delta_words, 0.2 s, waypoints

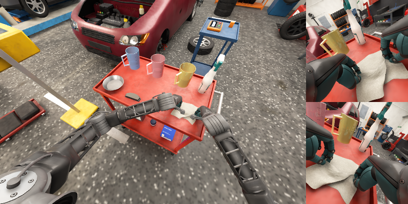R 267 582 267, -11 99 12, 49 -5 87, 0, tips 18 44 121, 21 58 125, 7 52 122, -10 43 56. L 158 583 329, 16 99 -4, -49 5 -87, 0, tips 19 -46 120, 25 -59 125, 5 -54 121, -10 -43 56. Camera 1445, 0 84 54, 100 0 0

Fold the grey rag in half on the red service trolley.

R down 12 near 6 tipnear 1t501522489i498482492m498491496r500500500 L left 4 down 11 near 5 tipnear 1 tipleft 1t501476487i495519492m500511495r500500500
